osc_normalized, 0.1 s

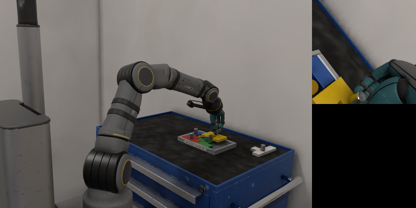R 622 94 51, 9 3 -100, 98 17 9, 8, tips 12 28 105, 19 50 105, 6 49 105. Base. Camera -323 -623 437, 64 73 -24, 76 -65 3

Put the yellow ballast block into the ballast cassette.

[-0.001, 0.003, -0.014, 0.000, 0.000, 0.000, 1.00, 0.000, 0.000, 0.000, 0.000, 0.000, 0.000, 0.000, 0.000, 0.000, 0.000, 0.000, 0.000]
